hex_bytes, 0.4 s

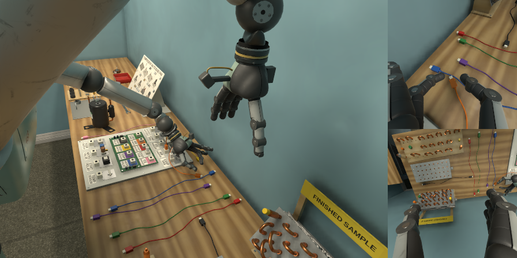R 110 286 468, 0 100 0, -38 0 93, 126, tips 0 -75 145, 23 74 147, 0 74 147, -23 74 147. L 51 739 891, 66 63 -42, -58 7 -81, 30, tips 0 25 145, 23 -101 131, 0 -23 146, -23 -98 133. Base. Camera 807, 3 53 85, 100 -5 0

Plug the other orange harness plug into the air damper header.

8047FF7FE8008008000008008008008008008008008008008008008007B0805840800800800C28800800800800800800800800800800800800800800800
